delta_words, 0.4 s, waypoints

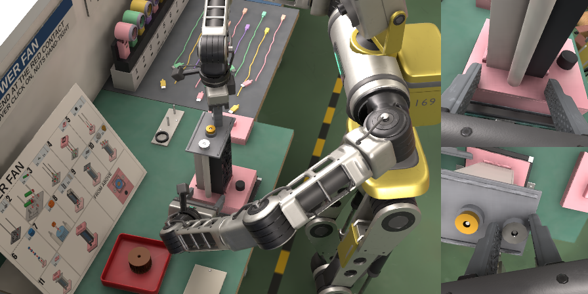R -54 1218 1199, 0 100 0, -14 0 99, 33. L -89 1400 1096, 29 41 87, 95 0 -32, 73. Base. Camera 1459, -3 74 67, 100 4 0

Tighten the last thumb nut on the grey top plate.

R down 1 ccw 52 L right 1 down 6 near 1 tipnear 1
